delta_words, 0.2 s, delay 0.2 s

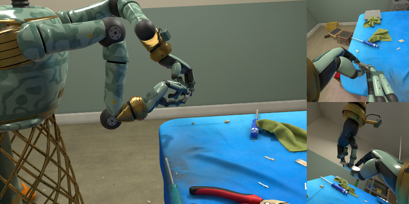R 68 271 859, 87 36 34, 40 -91 -8, 6, tips 14 27 104, 13 53 105, 6 37 57. L 75 266 887, 11 82 -56, -78 -28 -56, 7, tips 13 -26 103, 13 -55 104, 5 -36 57. Camera 381, -1 31 95, 100 5 0

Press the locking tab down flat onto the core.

R right 0 close 6t500503499i500496499m500500499 L right 2 away 1 tipnear 1 cw 3 tipleft 1 close 7t500497500i501506499m500499496
